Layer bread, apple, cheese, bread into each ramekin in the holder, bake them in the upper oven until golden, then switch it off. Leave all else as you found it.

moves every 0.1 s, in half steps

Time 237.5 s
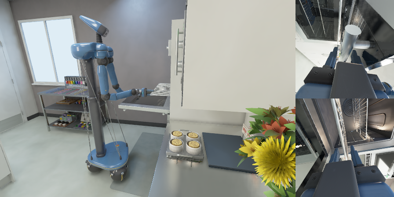C517 R513609651597500476500400500036e387611626 L462657768576489436488401503045e388609751

hold
R498504496 L494502501
R490504499 L478504516
R481504504 L456506536
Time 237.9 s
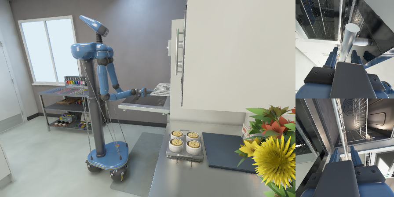C517 R512609651597500476500400500036e386611626 L460657769576490436488401502045e388608753

R477502508 L438508556
R467502509 L442504576508500505500
R461500508 L456498592517500510500
R467490505502500500500 L479488602527500515500
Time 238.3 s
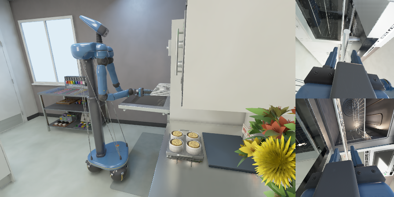C517 R503608653597500476500400500036e381610623 L447658789577498436493400494045e387605764

R482478498504502500500 L499478606532502519500
R497468490 L515470604536500522500
R512462485502504500500 L525464601535498526497
R526460481504504500500 L536456596535498530500
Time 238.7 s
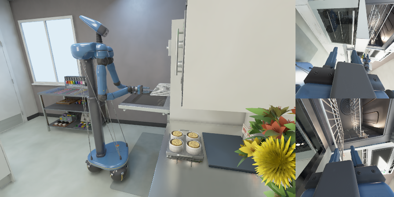C517 R503600652596500473500400497036e380610622 L450651812575528439510406469045e388602773

R539460476 L545446587533500532500
R545462475500502502500 L555440566533502534500
R549464473500502502500 L566438541532504538495
R553468473 L578440506532506536500
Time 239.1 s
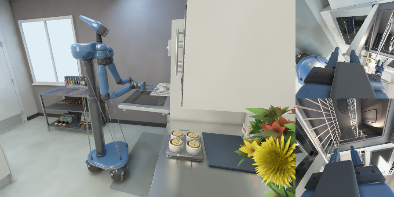C517 R512591647596501472500400497036e387611626 L462638826561560449533422447038e396598778

R553472471500498502500 L583440475533508530500
R551474471498498502500 L578446446532512521500
R549474473498498500500 L570452429531514513500
R547474475498496498500 L561458416529514509500
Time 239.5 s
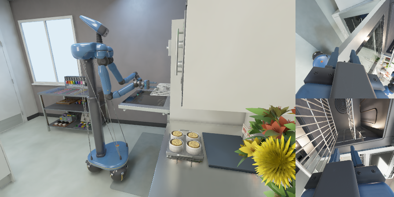C517 R522584641596501474501400498036e395611629 L478626814547580462537443427038e405598772

R543476476 L554460407530516505500
R534482482498498500500 L549460403528516501500
R528488487498498500500 L543462400528514501500
R521492488498498500500 L537464397528514499500
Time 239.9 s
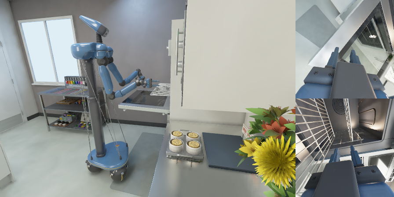C517 R529579638597500475500400499036e402610631 L488617793542587476529462412038e409601761

R517496490 L533464397527514495500
R511500493 L529464396527514493500
L529462395527512491500
L527462394527512489500
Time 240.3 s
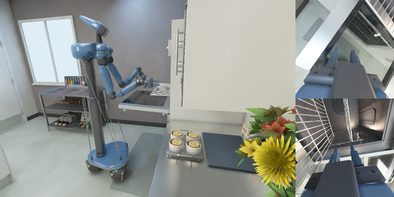C517 R530579637597500475500400500036e403610631 L494608770546588491519480404038e410604749

L527462396527510489500
L526464404526508487500
L527466414524508486500
L521476438517506490500
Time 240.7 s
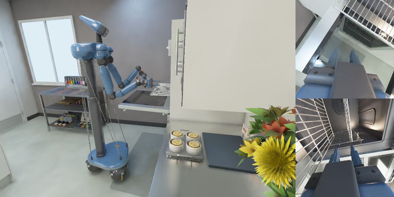C517 R530579637597500475500400499036e403610631 L499599750554584504511498401038e411605739

L514486461509504493500
L508496483
L505502494500500500500
L504504498
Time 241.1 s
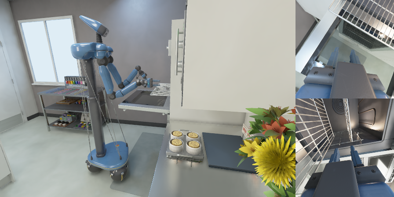C517 R530579637597500476500400500036e403610631 L499598747556583506511500401038e411604736

hold
hold
hold
R506504497 L506504497
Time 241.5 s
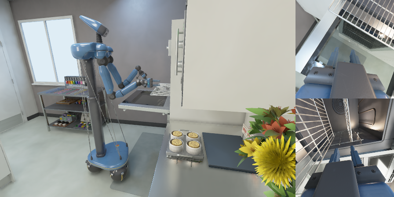C517 R530579637597500476500400499036e403610631 L500598747556583506511500401038e411604736

R508506497 L508504497
R511508495 L508506497
hold
L504504498
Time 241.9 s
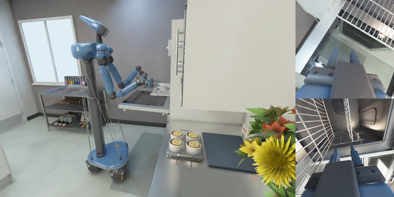C517 R531579637597500475500400499036e404610631 L500598747556583506511500401038e412604736

hold
R502502498
B500499499
B501494497
B503485495
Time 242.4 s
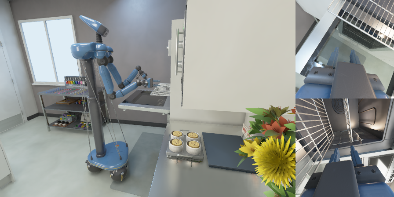C517 R531579636597500475500400500036e404610630 L501598746556583505510500401038e412604735

B505477492
L507502487502500500500 B507469488
B508462485
R507508489 B509455483
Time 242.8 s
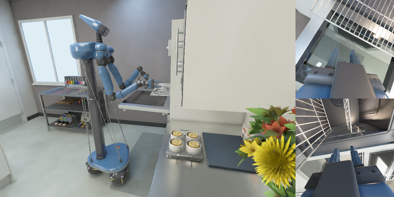C517 R533579618596500472500400500036e406610616 L507598729556582504507500400038e418604721

B510450481
B511445478
B514440473
B514436474
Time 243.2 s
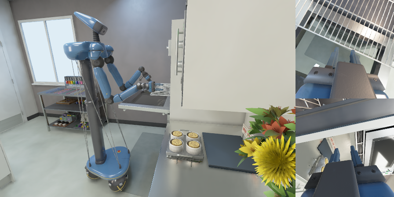C517 R533578581594499466499400499036e410609591 L514597694557582501500501400038e428604696

B513435476
B513433476
B514433476
B512432475
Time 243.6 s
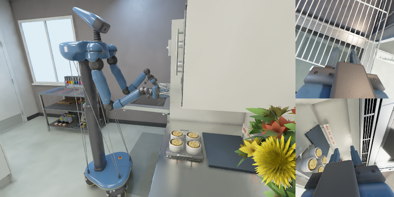C517 R540582538591501459501400499036e412609559 L530600652555583497492501400038e437605663

B511433475
B510434475
B511436475
B512439476
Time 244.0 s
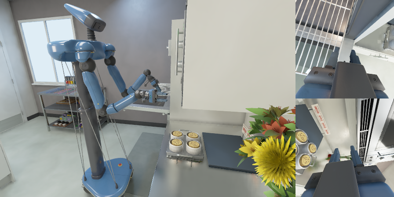C517 R532578505588499453499400500036e410609527 L530597619556582492486500401038e443605629

B512443478
B511448480
B510454483
B508461485
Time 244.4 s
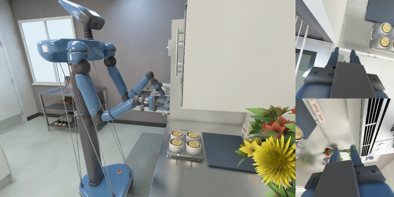C517 R529580465584500446500400499036e408609502 L535598579555583489479501402038e447605602

B506468487
B504475490
B504482493
B503490496
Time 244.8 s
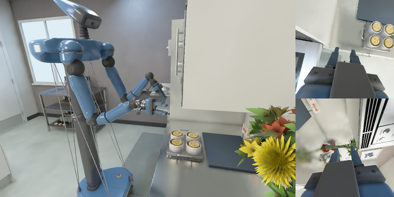C517 R525579449583500444499400499036e405609490 L534598563555582487476501403038e447605588

hold
hold
hold
hold
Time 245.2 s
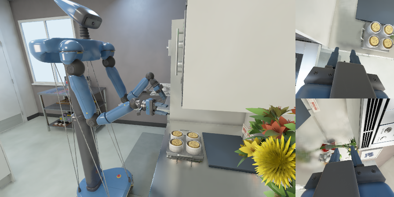C517 R525579449583500444500400500036e406609489 L535598563555583486476500403038e448605587

hold
hold
hold
hold
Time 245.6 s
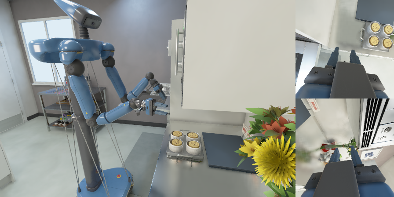C517 R525579448582500443500400499036e405609489 L535598562555583486475500403038e448605587

hold
hold
R509514504508500500500 L510512498
R520532497519500501500 L519522485500500502500
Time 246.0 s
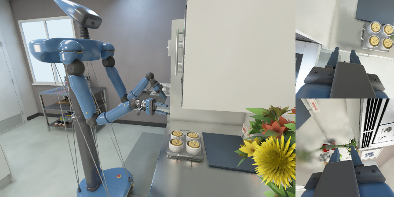C517 R525580449583501444499400497036e406609489 L535599562555582486476500403038e448605587

R534556489533502502500 L533536469499500504500
R546580486548504502500 L548550455499500504500
R555594488559508504500 L557560446501500504500
R557598490566510506500 L560564444501498504500
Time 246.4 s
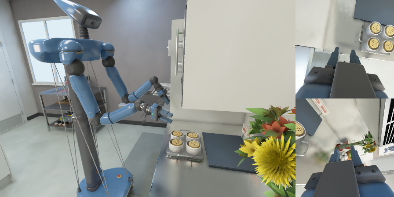C517 R534595446581521445500407464036e414607488 L544608553552584487476500403038e451603584

R553598491566512506500 L559566442
R549596492564512507500 L561568439
R546594493562514509500 L560568437500500500500
R543590491562518509500 L558568436
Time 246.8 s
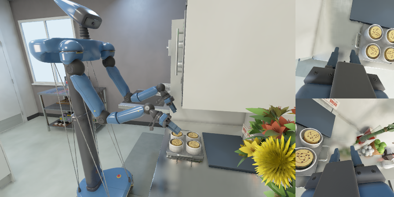C517 R544615443574550454498434425036e426603484 L556622540551585487477500403038e458599578

R542588494563520511500 L558566436500500498500
R540586496561520511500 L557564438
R535578499557520512500 L552560444499500496500
R529568501550520512500 L545552451
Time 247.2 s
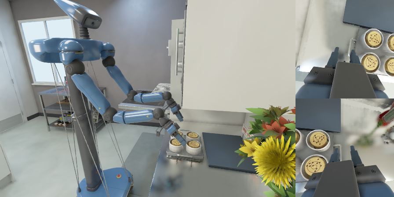C517 R552633442563572472487474404036e440595479 L568635526553584488477500403038e467591570

R521550501539518509500 L534540463497502497500
R513536501529514507500 L524530473497502495500
R509526502520510505500 L516522482
R507518502515506502500 L513514486
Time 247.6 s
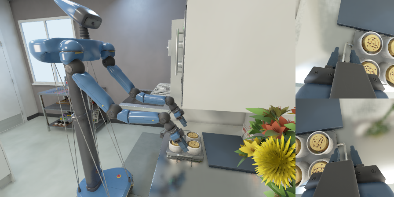C517 R555641442556581484477496403036e447588475 L573642520555582486476499403038e472586566

R507512502509504502500
L506508499
hold
hold
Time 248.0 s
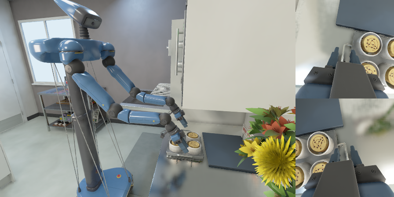C517 R555642442556582486475500403036e449587474 L573642519555582486476499403038e473584565

hold
hold
R505504503 L505506503
R505504505 L507506504
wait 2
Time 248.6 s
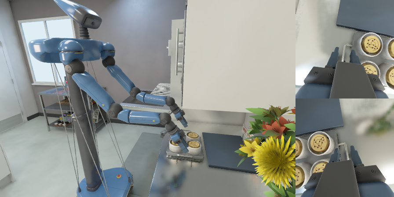C517 R555642442556582486476500403036e449587474 L574642519555582486476499403038e473584566

hold
R504518499 L504518499
R504534499 L503532497
R505550497499498502500 L505550497
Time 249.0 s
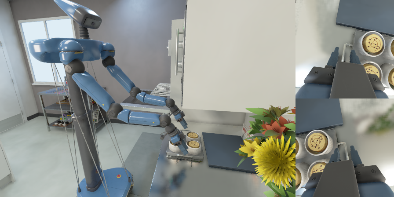C517 R555646442556582486476500403036e449587474 L574646519555582486476499403038e474584565

R505560497 L508562498
R506554499 L508556498500502500500
R506542500 L508540498
R506522500 L506522499
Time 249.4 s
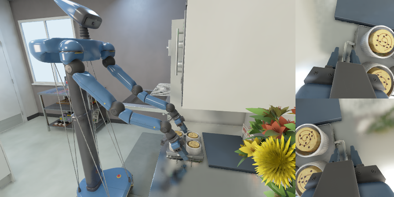C517 R555656442555582486476499403036e452584473 L574656518555582486476499403038e478579563

hold
L506506500
R504504501500500500464 L506508500500500500462
hold
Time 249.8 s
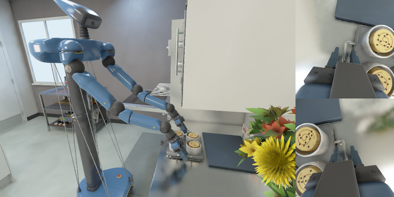C517 R555656442555582486477499403036e452584473 L574656519555582486476499403038e478578563

hold
hold
hold
hold
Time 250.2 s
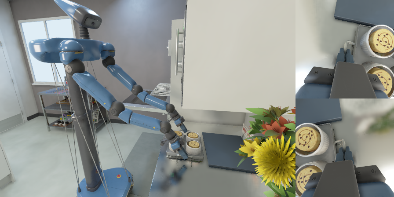C517 R555656442555582486477499403009e452584473 L574656518555582485475499403009e478578563

hold
hold
R502492501 L503492503
R497476505 L498476507
R488454509 L488454511
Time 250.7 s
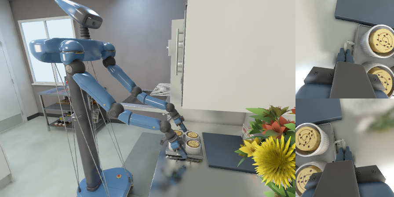C517 R554655442554583487477499403008e450586474 L573655519554583486475499403009e475582564

R475432517500504498500 L478432518
R461414526 L460416529
R455408532 L453408535
R453408535 L452410537
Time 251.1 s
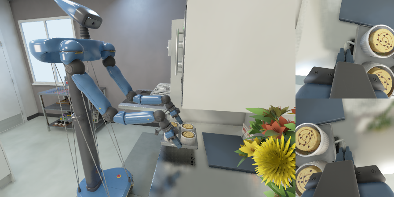C517 R545638448554583487477500403008e440595477 L563637525554583486475499403009e464593571

R453412535 L454414537
R455412534 L455416536
R455412536 L456414538
R455412536 L454412538
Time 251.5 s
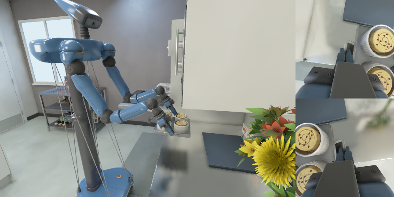C517 R534621456554583487477500403008e432600481 L553620532554583485475499403009e456599575

R454410537 L454412538
R452408537 L455410540500500498500
R454410537 L455412540
R459416535 L460418537
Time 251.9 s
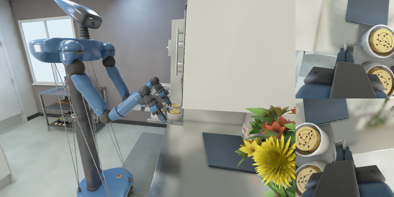C517 R523603463554583486477499403008e430601484 L543603540554583485474499403009e453601578

R466424529 L465428532
R475438523 L473442525
R482454517 L482456519
R490472509 L491472513
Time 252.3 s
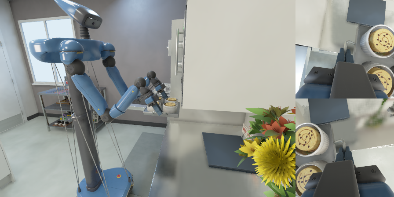C517 R518593468554583486476499403008e432600485 L537593544554583485474499403009e455601578

hold
hold
hold
B499501500
B495505500
